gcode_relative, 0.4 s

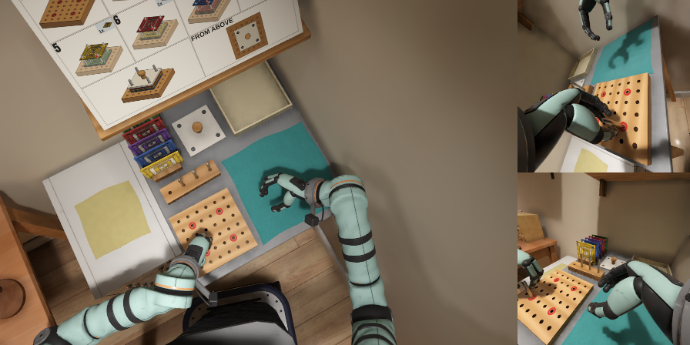R 429 -161 135, -25 59 -77, 92 39 0, 30, tips 13 18 105, 18 60 105, 4 61 105. L 343 17 79, -5 2 -100, -90 43 6, 18, tips 13 -24 105, 20 -55 105, 5 -54 105. Base. Camera 275 -95 1147, 22 -5 -97, -19 -98 1

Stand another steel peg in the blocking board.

T1 G91 G1 X0.0 Y0.0 Z0.0 A0.0 B0.0 C0.0 S30.3
T2 G91 G1 X31.4 Y4.4 Z32.1 A-0.1 B-0.2 C0.0 S17.7
T2 M100 (middle) 1.0 0.1 0.0
